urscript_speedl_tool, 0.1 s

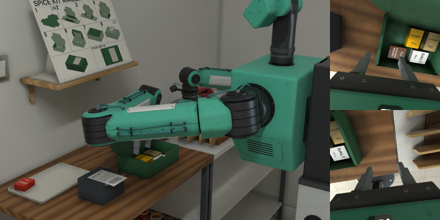R 107 710 1955, 1 100 0, 54 -1 84, 60. L -78 719 1737, -12 99 8, 52 -1 86, 66. Base. Camera 1652, 0 31 95, 100 -1 0

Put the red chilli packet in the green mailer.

speedl(in_tool([0.000, 0.000, 0.000, 0.00, 0.00, 0.00]), a=5) # right
rq_move(117) # right
speedl(in_tool([0.083, -0.249, -0.002, 0.01, 0.00, -0.10]), a=5) # left
rq_move(103) # left
set_base([0.000, 0.000, 0.00])
